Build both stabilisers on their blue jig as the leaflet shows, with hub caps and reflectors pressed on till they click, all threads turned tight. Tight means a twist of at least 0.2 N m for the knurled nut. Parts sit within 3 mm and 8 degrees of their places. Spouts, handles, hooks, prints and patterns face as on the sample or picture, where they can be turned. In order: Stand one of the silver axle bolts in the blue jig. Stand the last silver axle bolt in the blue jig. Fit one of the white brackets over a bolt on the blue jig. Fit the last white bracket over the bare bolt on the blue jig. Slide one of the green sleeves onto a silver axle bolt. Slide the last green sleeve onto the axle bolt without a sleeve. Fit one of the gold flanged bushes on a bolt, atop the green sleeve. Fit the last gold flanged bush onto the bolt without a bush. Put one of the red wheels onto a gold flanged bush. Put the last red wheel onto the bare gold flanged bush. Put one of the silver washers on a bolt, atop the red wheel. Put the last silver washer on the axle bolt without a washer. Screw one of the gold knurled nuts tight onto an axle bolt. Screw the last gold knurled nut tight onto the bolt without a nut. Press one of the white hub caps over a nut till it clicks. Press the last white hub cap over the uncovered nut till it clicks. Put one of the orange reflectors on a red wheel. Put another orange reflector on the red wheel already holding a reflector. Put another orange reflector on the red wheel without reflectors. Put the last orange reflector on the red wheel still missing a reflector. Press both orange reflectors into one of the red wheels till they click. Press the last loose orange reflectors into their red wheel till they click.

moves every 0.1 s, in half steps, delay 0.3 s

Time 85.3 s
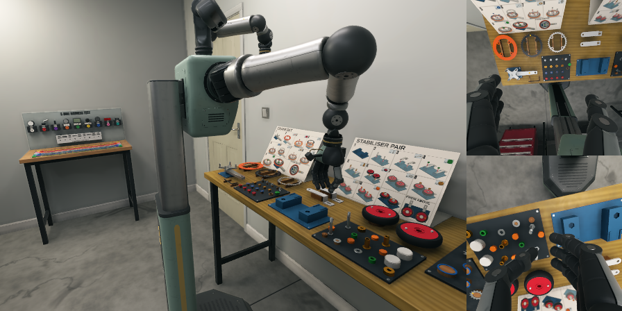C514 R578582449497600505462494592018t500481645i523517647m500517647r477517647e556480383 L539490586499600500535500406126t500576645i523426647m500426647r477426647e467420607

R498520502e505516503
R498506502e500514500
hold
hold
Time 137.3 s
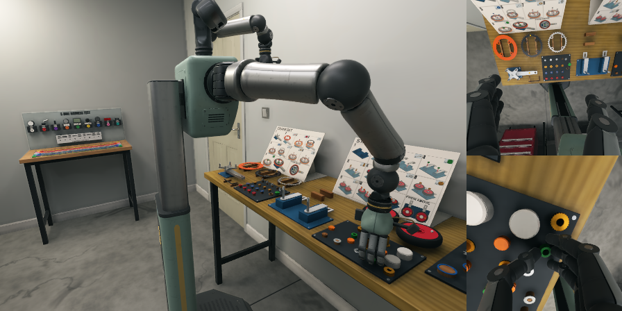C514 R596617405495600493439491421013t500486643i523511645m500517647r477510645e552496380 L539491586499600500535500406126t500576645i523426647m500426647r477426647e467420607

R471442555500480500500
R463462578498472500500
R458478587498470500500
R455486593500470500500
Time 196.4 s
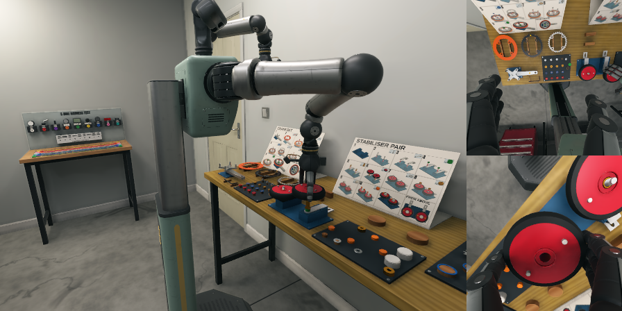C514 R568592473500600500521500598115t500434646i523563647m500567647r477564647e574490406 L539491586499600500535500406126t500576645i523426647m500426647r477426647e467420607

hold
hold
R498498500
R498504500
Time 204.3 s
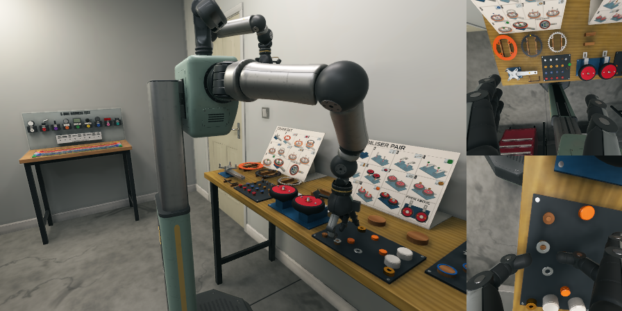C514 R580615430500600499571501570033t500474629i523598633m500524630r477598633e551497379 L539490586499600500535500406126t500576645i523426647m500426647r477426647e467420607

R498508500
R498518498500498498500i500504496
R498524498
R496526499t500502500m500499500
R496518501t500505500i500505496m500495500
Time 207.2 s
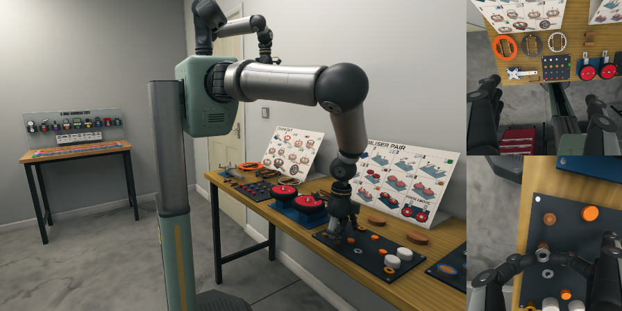C514 R580614430501600499571500571016t500481629i523591639m500514631r477586641e551497378 L539491586499600500535500406126t500576645i523426647m500426647r477426647e467420607

R464472590
R459488599
R458492599
R457494597e571502589
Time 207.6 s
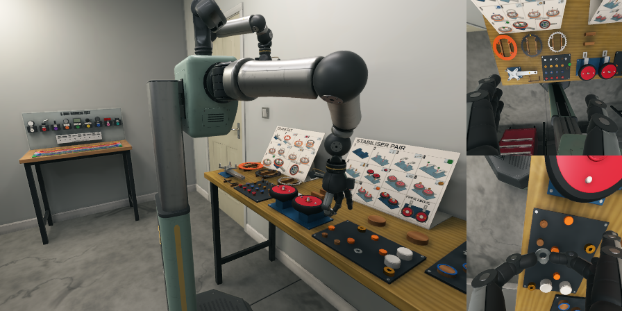C514 R577598439501600500571499570016t500481629i523591639m500514631r477582643e551492378 L539490586499600500535501406126t500576645i523426647m500426647r477426647e467420607

R458494599e570500597
R455492597e563500604
R456492599
R460492599500500502500
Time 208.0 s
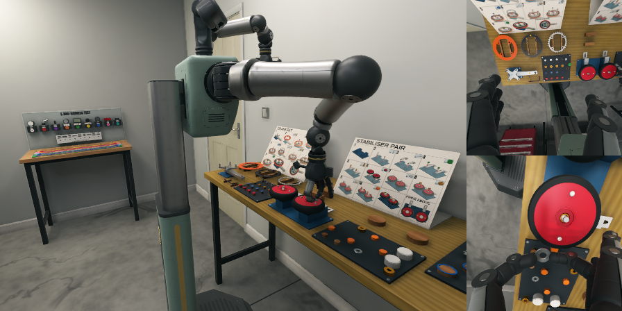C514 R569596461501600499571500570016t500481629i523591639m500514631r477582643e567493395 L539491586499600500535501406126t500576645i523426647m500426647r477426647e467420607

R459494597e540490622
R459492595e529478629
R460492590e517490619
R468498571
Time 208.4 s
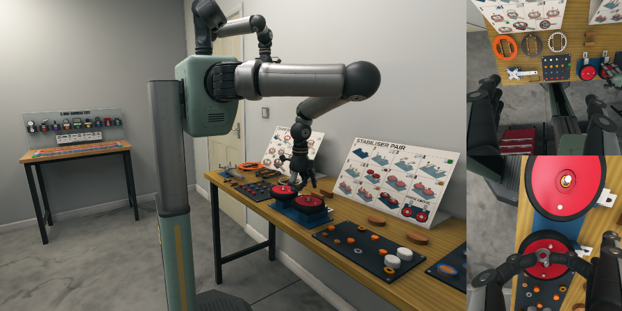C514 R560595482500600500571500570016t500481629i523591639m500514631r477582643e579494419 L539491586499600500535500406126t500576645i523426647m500426647r477426647e467420607

R480508543
R491508521
R495504507502500500500
hold
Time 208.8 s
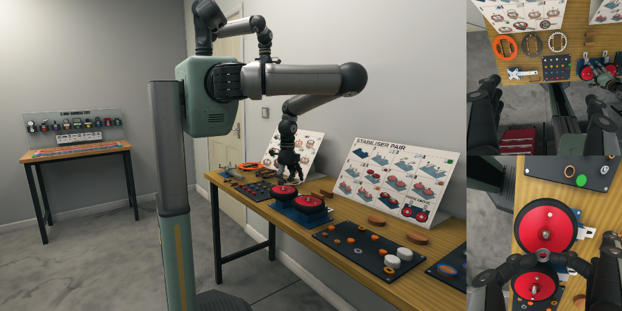C514 R552594502500600499571500570016t500481629i523591639m500514631r477582643e583492444 L539491587499600500535500406126t500576645i523426647m500426647r477426647e467421607

R498500498
hold
hold
hold
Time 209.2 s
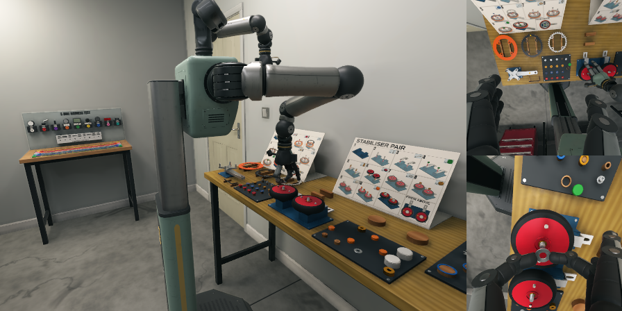C514 R551595505500600500571500570016t500481629i523591639m500514631r477582643e583493447 L539491586499600500535500406126t500576645i523426647m500426647r477426647e467421607

hold
hold
R499500494
hold
hold
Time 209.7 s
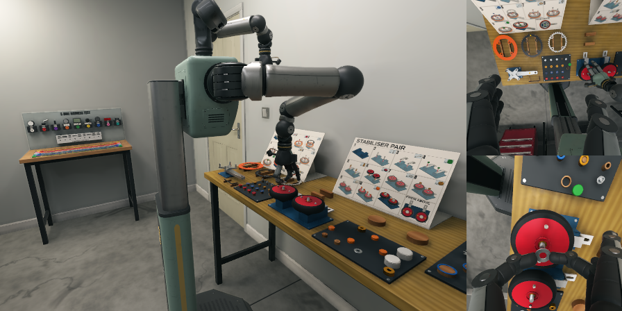C514 R551595505500600500571499570016t500481629i523591639m500514631r477582643e583493447 L539491586499600500535500406126t500576645i523426647m500426647r477426647e467421607

R498500500
R498510500500500498500
R496518499
R498522498
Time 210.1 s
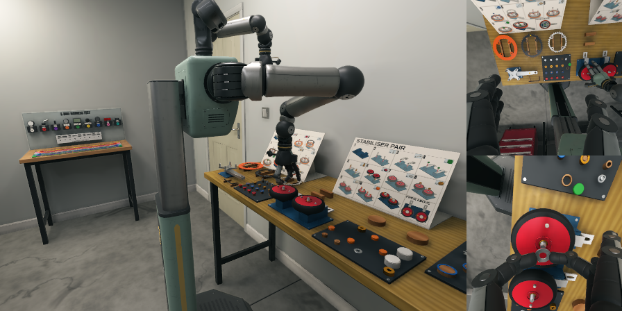C514 R551595505500600500571499570016t500481629i523591639m500514631r477582643e583493447 L539491586499600500535500406126t500576645i523426647m500426647r477426647e467421607

R500520500
R498518500
R498514498
hold
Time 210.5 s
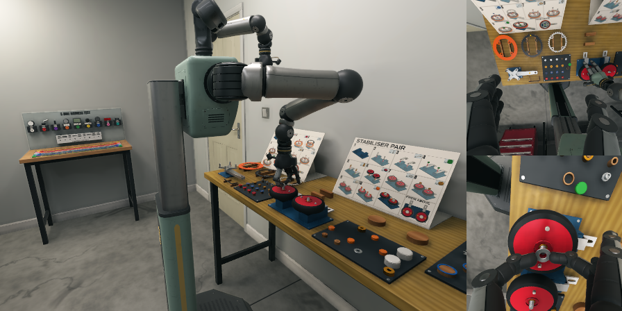C514 R551599505501600500571499570016t500481629i523591639m500514631r477582643e583496448 L539491587499600500535500406126t500576645i523426647m500426647r477426647e467421607

hold
hold
R498500498t500502499m500497499
Rt500499500m500499500
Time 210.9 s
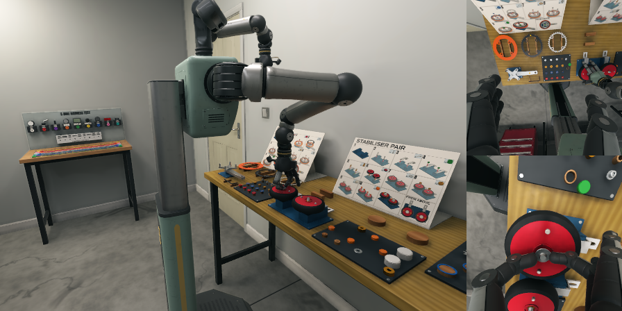C514 R551602505501600500571499570016t500481629i523591639m500514631r477582643e583498448 L539491586499600500535500406126t500576645i523426647m500426647r477426647e467421607

Rm500501500
R498500500
Rt500498500m500502500
Rt500496500i500505496m500506500r500510494
Ri500507495m500506500r500513492
Ri500509493r500513491
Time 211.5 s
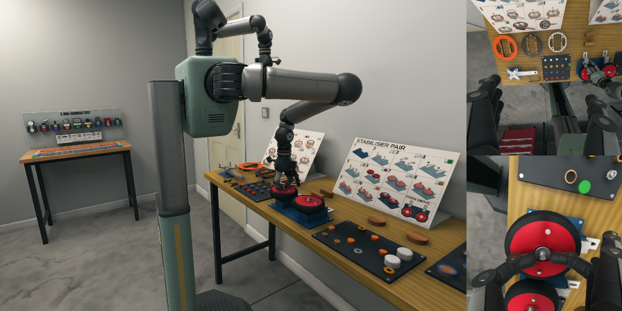C514 R551602505501600500571499570017t500480629i523591639m500515631r477582643e583498448 L539491586499600500535500406126t500576645i523426647m500426647r477426647e467421607

Rt500499500i500507494r500511492
Ri500505495r500508494
R500484498
R499466496i500504496r500504497
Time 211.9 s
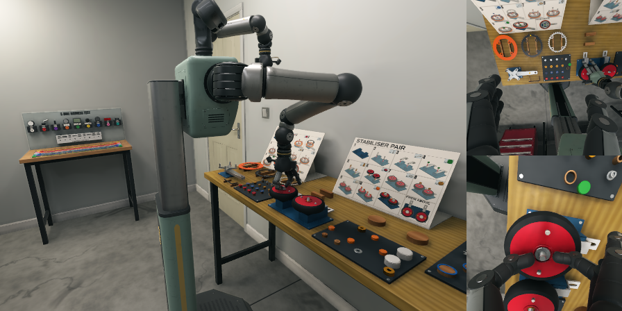C514 R551602505501600500571499570025t500477629i523597634m500520631r477593636e583498448 L539491586499600500535500406126t500576645i523426647m500426647r477426647e467421607

R510468472500498500500t500497500i500502498m500503500e501470467
R527482438498494500500e500474427
R540494413500492500500m500503500e491486394
R545500403500492500500i500502498e482488385
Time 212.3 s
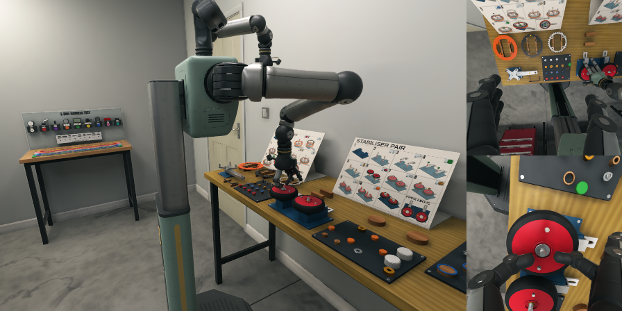C514 R551599505501600500571499570027t500477629i523598633m500521631r477601630e583496447 L539491586499600500535500406126t500576645i523426647m500426647r477426647e467421607

R546502400500492500500e475486380
R547502402500492500500
R545504405500492500500
R545504405500492500500
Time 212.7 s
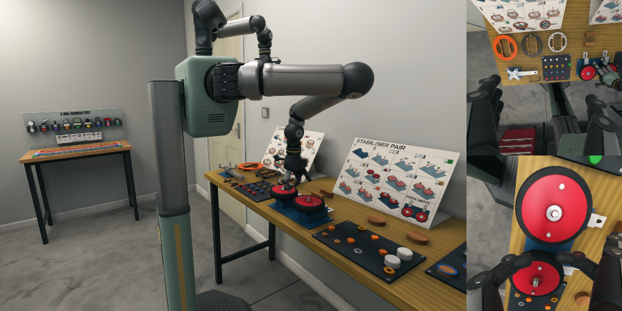C514 R559597488501600500567499574032t500474629i523597634m500524631r477603629e581492427 L539491586499600500535500406126t500576645i523426647m500426647r477426647e467421607

R547502404500492500500
R545502407500490500500e444494419
R545504405498490500500e446496431
R547504402498492498500e445498439
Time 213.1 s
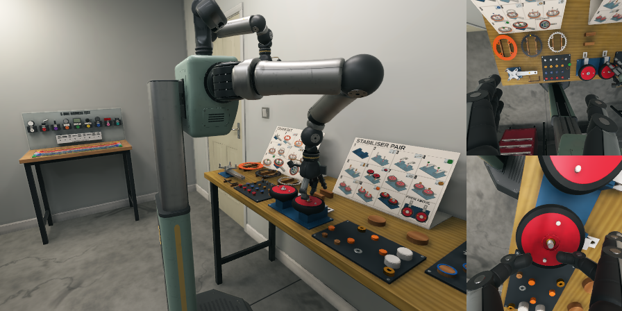C514 R569598466501600500563500578033t500474629i523596635m500524631r477603629e571491402 L539491586499600500535500406126t500576645i523426647m500426647r477426647e467420607

R545502405500492498500
R545502407500492500500
R546508409498492500500
R546516409498490498500
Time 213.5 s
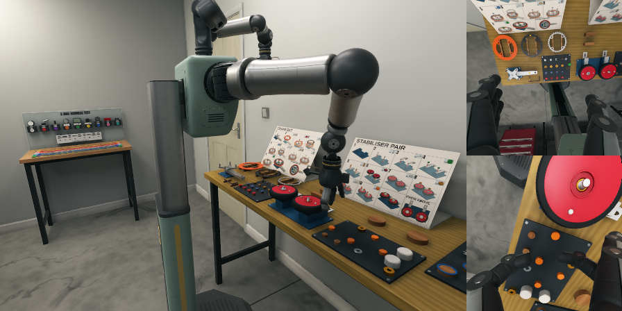C514 R580599445500600500557500582033t500474629i523595635m500524631r477603629e558490385 L539491586499600500535500406126t500576645i523426647m500426647r477426647e467420607

R533542431
R517572463
R506572487500498500500
R500550498
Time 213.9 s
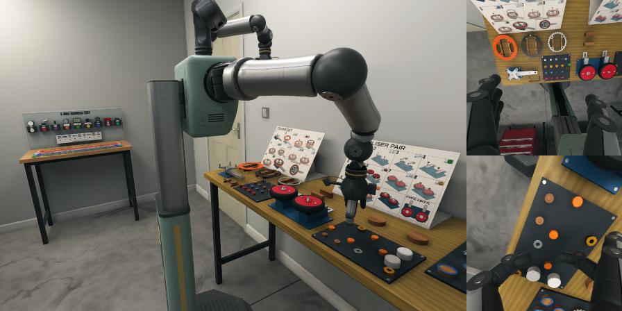C514 R589601427500600499553501585033t500474629i523595635m500524631r477603629e548491376 L539490586499600500535500406126t500576645i523426647m500426647r477426647e467420607

R496526503e507514507
R496512501e503514504
R496502501e500506500
Re502502502
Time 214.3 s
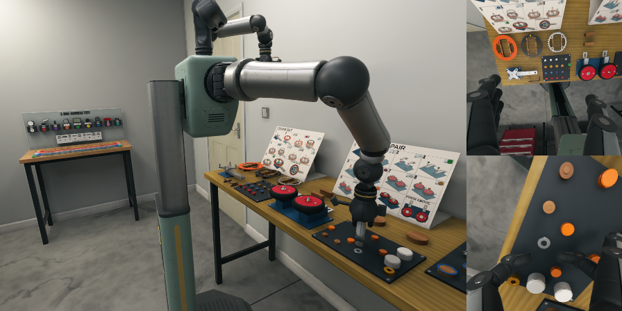C514 R593614418500600499550501586033t500474629i523595635m500524631r477603629e552495379 L539491586499600500535500406126t500576645i523426647m500426647r477426647e467420607

hold
hold
hold
hold
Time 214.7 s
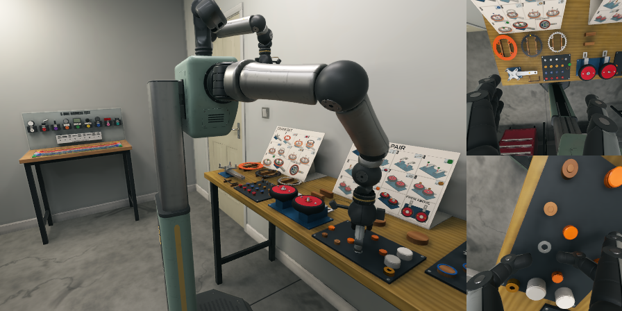C514 R592617418500600499550501586033t500474629i523595635m500524631r477603629e551497379 L539490586500600500535500406126t500576645i523426647m500426647r477426647e467421607

hold
R496496503
R497496505
hold
hold
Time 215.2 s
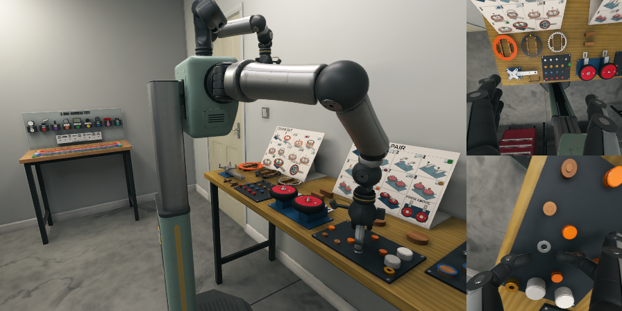C514 R592617419500600499550501586033t500474629i523595635m500524631r477603629e551497379 L539491586499600500535500406126t500576645i523426647m500426647r477426647e467421607

R498508500498500500500
R498518500
R498524500
R498524498t500503500i500507494m500498500
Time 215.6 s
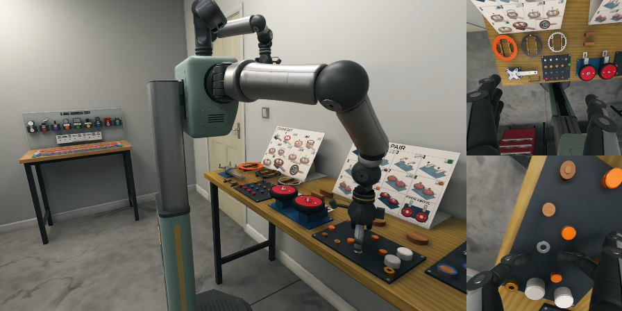C514 R592617419500600499550501586033t500474629i523595635m500524631r477603629e551497379 L539490586499600500535500406126t500576645i523426647m500426647r477426647e467421607

R498516500t500506500m500494500
R496508501t500509500m500491500
Rt500510500m500489500
R496500501t500500499i500502498m500498498r500499501
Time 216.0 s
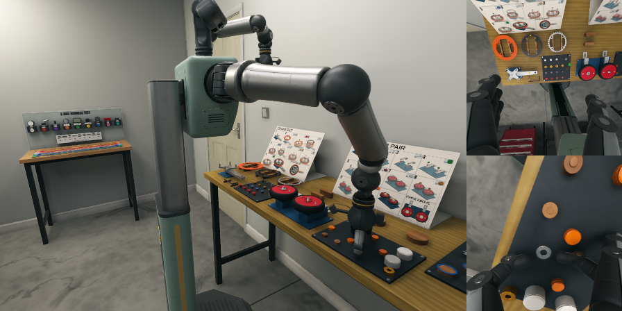C514 R592622419500600498550501586032t500474629i523596635m500524631r477603629e554498381 L539491586499600500535500406126t500576645i523426647m500426647r477426647e467421607

Rt500501499i500498501m500496498r500496504
Ri500495504r500493506
Rt500502499i500494505m500496499r500493506
Rt500503499i500494505r500493505
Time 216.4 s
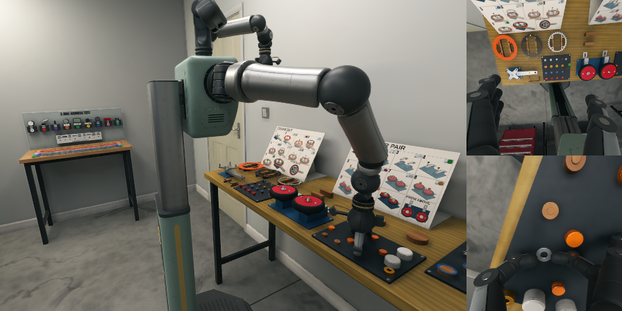C514 R592623419500600499550501586017t500482629i523600631m500517631r477603629e554499381 L539490586499600500535500406126t500576645i523426647m500426647r477426647e467421607

Rm500496499r500493505
Rt500504499i500495504
R495492497i500495504m500495498r500493505
R495478497
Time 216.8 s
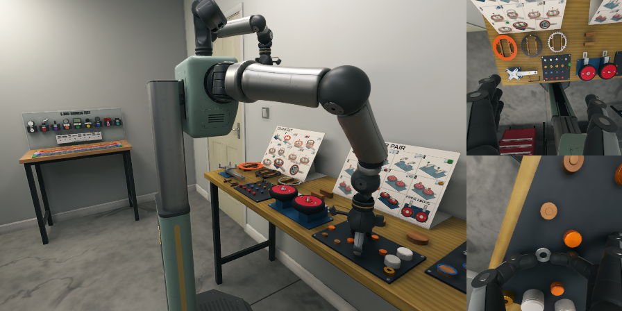C514 R592623419500600499550500586016t500481629i523597634m500515630r477598634e554499381 L539491586499600500535500406126t500576645i523426647m500426647r477426647e467421607

R498454500498500500500i500496503r500493504
R498428502r500494503
R493414511r500495503
R488412526r500494503
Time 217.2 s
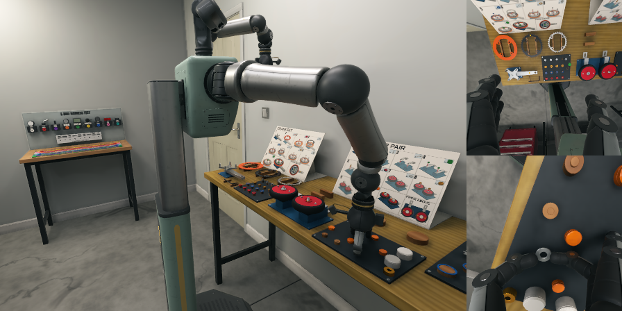C514 R592621419500600499550501586016t500482629i523593637m500515630r477592638e553498380 L539491586499600500535500406126t500576645i523426647m500426647r477426647e467421607

R478428548
R467458569
R460478585
R456484589e546492536
